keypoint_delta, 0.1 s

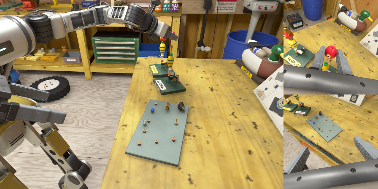R -183 225 298, 70 58 42, 60 -16 -78, 110. L 123 255 802, 71 50 49, 56 0 -83, 27. Base. Camera 505, -1 56 83, 100 1 0

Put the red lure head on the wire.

R500500500 L499512500497500505503500495 B500500500
